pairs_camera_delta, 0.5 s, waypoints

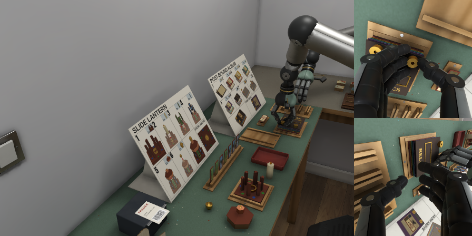R 616 -97 1566, -32 93 -19, -38 -31 -87, 18, tips 0 -18 145, 23 16 147, 0 17 146, -23 16 146. L 496 13 1467, 4 88 47, -95 -11 28, 14, tips 0 16 144, 23 -13 146, 0 -16 147, -23 -11 146. Base. Camera 785, -5 -88 -47

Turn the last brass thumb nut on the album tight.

R: position x=+0 y=+0 z=+0 rotation rx=+0.0 ry=+0.2 rz=+0.1 grip=-1 thumb thumb_x=+0 thumb_y=+0 thumb_z=+0 middle middle_x=+0 middle_y=-1 middle_z=+0 ring ring_x=+0 ring_y=+0 ring_z=+0 | L: position x=+0 y=+0 z=-1 rotation rx=+2.8 ry=+59.4 rz=+32.0 grip=-14 thumb thumb_x=+0 thumb_y=-2 thumb_z=-1 index index_x=+0 index_y=+0 index_z=+0 middle middle_x=+0 middle_y=+4 middle_z=-1 ring ring_x=+0 ring_y=-1 ring_z=+0 | base forward=+0 left=+0 turn_left=+0.0
